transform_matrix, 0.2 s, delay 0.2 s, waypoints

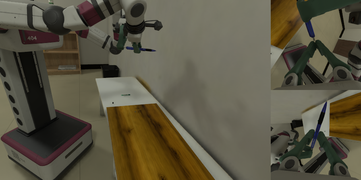R 541 135 415, -18 68 -71, 18 -68 -71, 9. L 462 122 414, 18 -68 -71, 19 -68 71, 0. Camera 798 -448 510, -36 83 -43, 90 43 7
right matrix: 0.966 0.184 -0.183 0.541 0.259 -0.683 0.683 0.135 0.000 -0.707 -0.707 0.415; gripper: 0.009
left matrix: 0.965 0.187 0.183 0.462 0.261 -0.684 -0.682 0.122 -0.002 0.706 -0.709 0.414; gripper: 0.000

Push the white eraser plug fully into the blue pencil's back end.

right matrix: 0.966 0.181 -0.184 0.541 0.258 -0.685 0.682 0.135 -0.003 -0.706 -0.708 0.415; gripper: 0.000
left matrix: 0.965 0.180 0.189 0.466 0.260 -0.687 -0.679 0.122 0.008 0.704 -0.710 0.415
